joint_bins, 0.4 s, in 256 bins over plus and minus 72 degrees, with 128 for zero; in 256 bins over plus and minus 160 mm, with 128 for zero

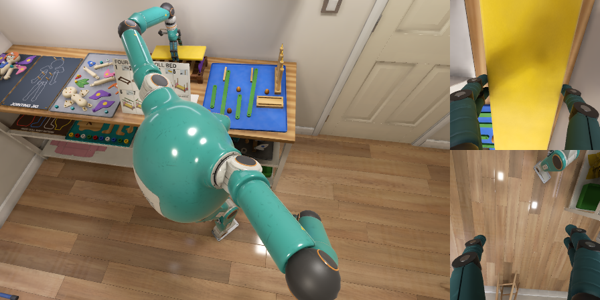R joints 65 133 -113 144 69 -36 -22, 112 -456 64, 1 1 -100, 64 77 1, 126, tips 0 -75 146, 12 74 147, -12 74 147. L joints 71 99 -82 63 -67 76 19, 381 677 161, 0 -1 -100, 75 66 0, 118, tips 0 69 147, 12 -67 148, -12 -66 148. Torso joints 474. Base. Camera -161 -440 1024, 30 41 -86, 75 -66 -5

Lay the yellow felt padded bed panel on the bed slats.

128 128 128 128 128 128 128 255 128 128 128 128 128 128 128 128 128 113 124 125 114 140 117 111 206 128 127 128 128 129 127 128 128 128 128 128 128 128
